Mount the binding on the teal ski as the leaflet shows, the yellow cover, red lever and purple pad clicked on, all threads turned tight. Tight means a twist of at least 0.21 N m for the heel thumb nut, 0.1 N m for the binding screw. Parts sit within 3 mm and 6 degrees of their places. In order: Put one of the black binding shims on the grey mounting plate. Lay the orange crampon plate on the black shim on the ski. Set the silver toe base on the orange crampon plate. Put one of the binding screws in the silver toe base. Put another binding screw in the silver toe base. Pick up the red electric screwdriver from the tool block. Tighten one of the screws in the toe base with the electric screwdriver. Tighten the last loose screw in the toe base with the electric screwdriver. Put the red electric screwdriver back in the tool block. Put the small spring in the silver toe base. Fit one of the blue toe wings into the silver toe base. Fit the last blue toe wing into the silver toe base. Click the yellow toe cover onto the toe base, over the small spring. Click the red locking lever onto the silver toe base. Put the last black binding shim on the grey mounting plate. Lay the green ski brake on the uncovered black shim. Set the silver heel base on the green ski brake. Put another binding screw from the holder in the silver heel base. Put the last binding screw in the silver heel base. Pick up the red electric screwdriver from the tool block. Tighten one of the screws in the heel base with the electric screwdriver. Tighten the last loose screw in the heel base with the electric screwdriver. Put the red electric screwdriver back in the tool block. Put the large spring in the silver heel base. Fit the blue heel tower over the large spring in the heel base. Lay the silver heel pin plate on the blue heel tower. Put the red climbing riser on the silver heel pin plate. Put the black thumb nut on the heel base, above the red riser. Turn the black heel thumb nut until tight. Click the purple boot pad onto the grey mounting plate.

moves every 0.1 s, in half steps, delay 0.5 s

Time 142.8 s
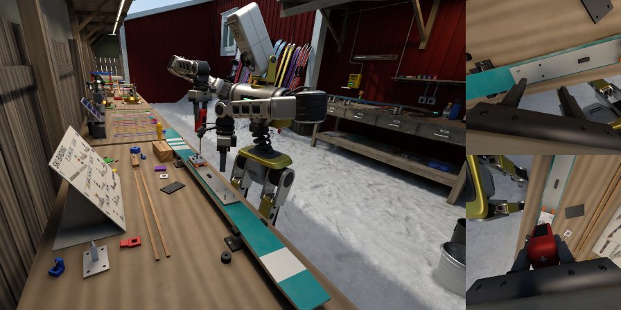C521 R464555504501600499443500418042e428500564 L495588442500600500502500600065e551521400

R399514590502524500500
R399522590500524500500
R402530587500522502500
R415536575502518502500
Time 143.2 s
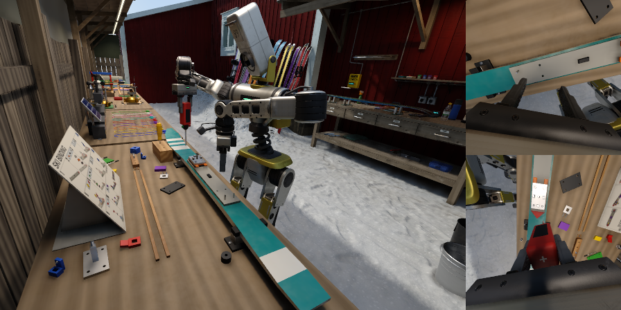C521 R443552523501600499430500428042e433513591 L494588443500600500502500600065e551521400

R431540559502514502500
R454534538502510502500
R475526521
R489512507500502502500
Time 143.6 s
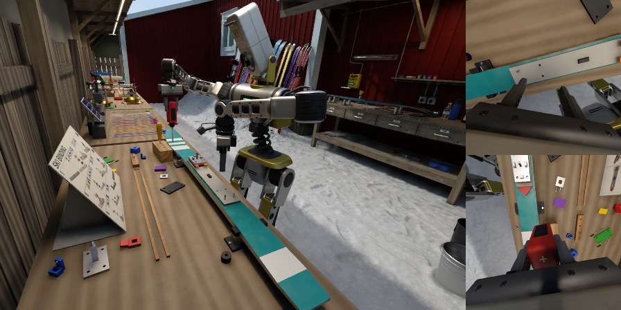C521 R422556542501600498419500442042e441526606 L494587443500600500502500600065e551521400

R496504502
hold
hold
R498504496
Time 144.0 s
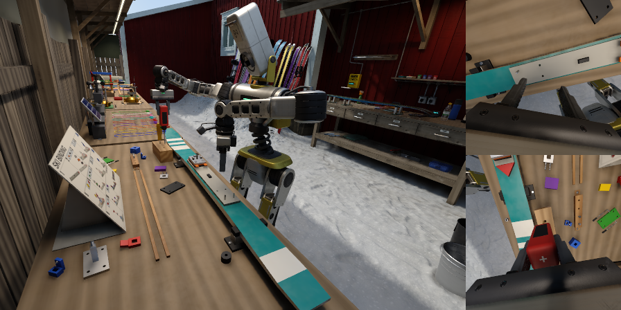C521 R409564554500600500414500449042e447532612 L494587443500600500502500600065e551521400

R497512494
R498522496
R500528498
R502528500
R502522500
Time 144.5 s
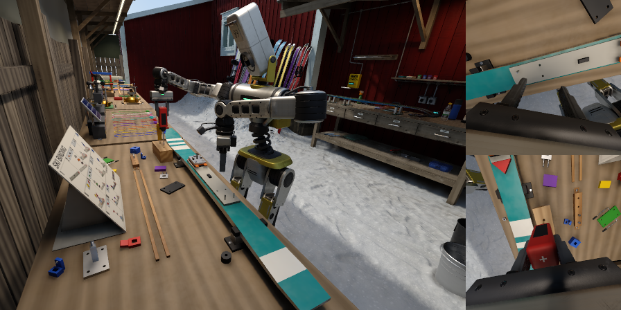C521 R408565555500600499414500450042e447532612 L494587443500600500502500600065e551521400

R500512500
R500502500
hold
hold
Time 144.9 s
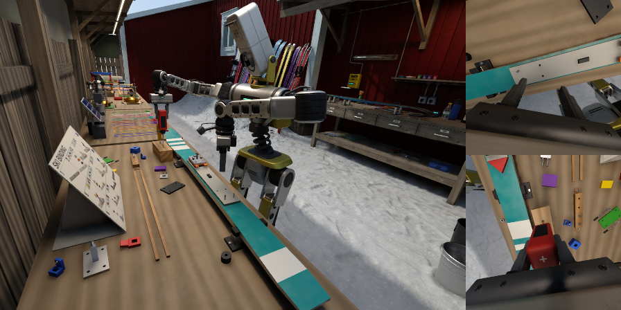C521 R408570554500600500414500450042e447532612 L494587443500600500502500600065e551521400

R500508500
R500520500
R500536498
R502544498
